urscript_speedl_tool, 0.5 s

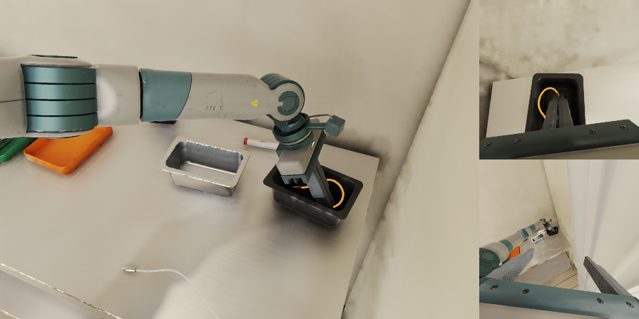R -277 25 -172, 48 62 62, 58 31 -75, 128. L 166 624 489, 41 89 -17, -39 0 -92, 1. Camera 650, -1 71 70, 100 2 0

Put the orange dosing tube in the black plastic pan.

speedl(in_tool([0.000, 0.000, 0.000, 0.00, 0.00, 0.00]), a=5) # right
rq_move(0) # right
speedl(in_tool([0.005, 0.000, -0.011, 0.00, 0.00, 0.00]), a=5) # left
rq_move(224) # left
